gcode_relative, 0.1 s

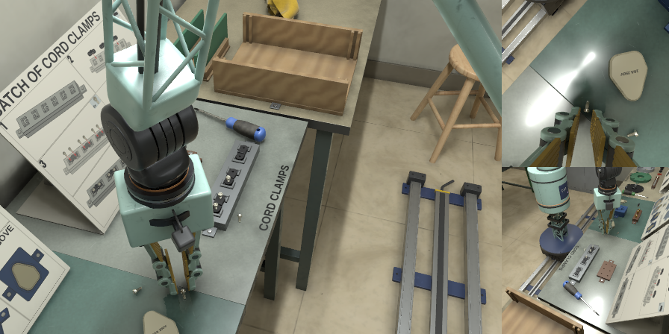R 631 -340 30, 0 0 -100, 82 58 0, 18. Camera 394 28 726, 21 -67 -71, -96 -29 0

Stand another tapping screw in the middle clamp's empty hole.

G91 G1 X0.0 Y0.4 Z-2.8
